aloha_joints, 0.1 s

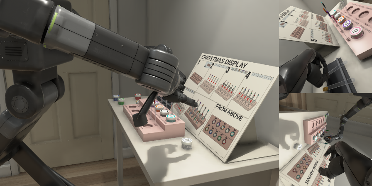R joints 98 59 -120 86 -5 46 7, 534 -216 177, 71 50 -50, -58 81 0, 25, tips 15 19 125, 15 75 126, 6 43 74, -10 40 66, -21 39 59. L joints 43 51 -46 90 80 -58 -39, 513 263 60, 10 4 -99, -52 86 -1, 0, tips 18 -40 107, 19 -52 108, 6 -43 74, -10 -40 65, -21 -39 59. Torso joints 303. Base. Camera 488 -840 367, -13 96 -26, 99 13 0
[0.758, 0.898, -0.796, 1.571, 1.390, -1.018, -0.681, 0.00, 0.018, -0.040, 0.107, 0.019, -0.052, 0.108, 0.006, -0.043, 0.074, -0.010, -0.040, 0.065, -0.021, -0.039, 0.059, 1.713, 1.028, -2.095, 1.506, -0.089, 0.808, 0.128, 0.26, 0.015, 0.019, 0.125, 0.015, 0.075, 0.126, 0.006, 0.043, 0.074, -0.010, 0.040, 0.066, -0.021, 0.039, 0.059, 0.303, 0.000, 0.000, 0.000]

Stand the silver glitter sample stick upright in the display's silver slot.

[0.753, 0.851, -0.799, 1.446, 1.457, -1.043, -0.753, 0.01, 0.018, -0.042, 0.106, 0.020, -0.048, 0.106, 0.006, -0.043, 0.071, -0.010, -0.040, 0.063, -0.021, -0.039, 0.057, 1.714, 1.029, -2.095, 1.507, -0.089, 0.808, 0.128, 0.27, 0.015, 0.019, 0.125, 0.015, 0.075, 0.126, 0.006, 0.044, 0.075, -0.010, 0.040, 0.066, -0.021, 0.039, 0.059, 0.303, 0.000, 0.000, 0.000]
